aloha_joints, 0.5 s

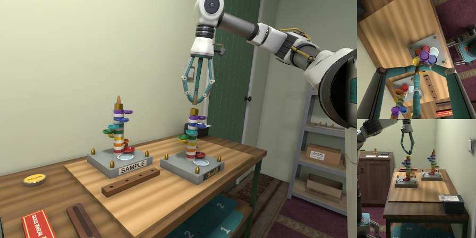R joints 146 60 -113 107 -71 101 103, 474 -279 265, 12 -8 -99, -49 86 -13, 9, tips 0 -9 200, 10 7 200, -10 6 199. Torso joints 237. Base. Camera 152 290 310, 55 -81 -18, -82 -57 7
[2.550, 1.054, -1.968, 1.869, -1.241, 1.755, 1.803, 0.05, 0.000, -0.009, 0.200, 0.010, 0.007, 0.200, -0.010, 0.006, 0.199, 0.237, 0.000, 0.000, 0.000]

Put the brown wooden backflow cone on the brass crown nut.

[2.543, 1.046, -1.959, 1.904, -1.222, 1.742, 1.848, 0.00, 0.000, -0.004, 0.198, 0.004, 0.002, 0.197, -0.006, 0.004, 0.197, 0.238, 0.000, 0.000, 0.000]
